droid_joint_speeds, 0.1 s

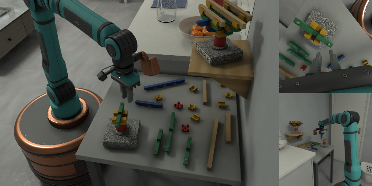R joints 38 5 95 0 81 -89, 566 -397 158, -1 0 -100, -78 63 1, 23. Base. Camera 762 -1138 805, -15 76 -64, 99 14 -7

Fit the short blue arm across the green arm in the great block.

[-0.15, -0.05, 0.15, -0.05, -0.09, 0.93, 0.75, 0.000, 0.000, 0.00]
